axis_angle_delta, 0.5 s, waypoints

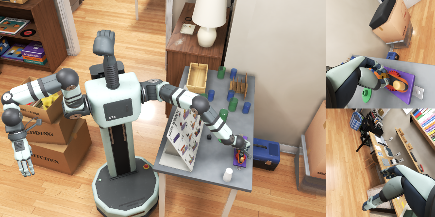R 383 -410 406, 0 0 -100, 100 0 0, 81, tips 13 -10 103, 18 89 104, 3 90 105, -11 90 102. L 423 620 70, 0 1 -100, 44 -90 -1, 17, tips 14 -26 105, 20 -52 105, 6 -57 105, -8 -34 53. Base. Camera 1174 -142 1382, -66 25 -71, 33 94 1

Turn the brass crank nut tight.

right position: 0.0 -0.1 0.0
left position: -0.1 -0.1 0.1; rotation: 0.00 0.01 -1.00 55.1; gripper: 0.0; thumb: 0.0 -2.2 -0.8; index: -0.1 0.7 -0.2; middle: -0.1 1.3 -0.4; ring: 0.0 0.0 -0.3
base: 0.0 0.0 0.0
